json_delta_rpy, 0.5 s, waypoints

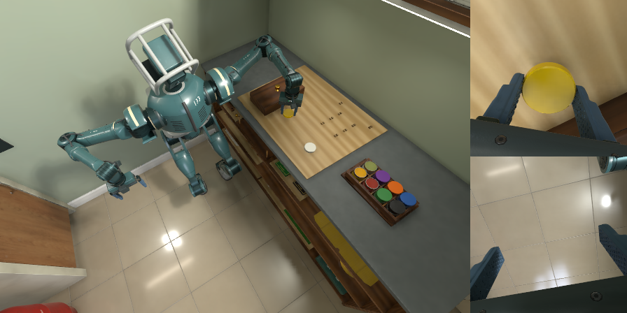R 230 -405 33, -1 -1 -100, 0 100 -1, 110. L 279 483 66, 1 0 -100, -71 -70 0, 56. Base. Camera 856 -92 947, -48 19 -86, 50 86 -10

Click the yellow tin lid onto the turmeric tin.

{"right": {"position": {"x": 0.2, "y": 0.1, "z": 0.0}}, "left": {"position": {"x": 167.0, "y": 51.3, "z": 31.0}, "rotation": {"roll": 0.0, "pitch": -0.2, "yaw": 0.0}, "grip": 0.38}, "base": {"forward": 0.1, "left": 0.0, "turn_left": 0.0}}
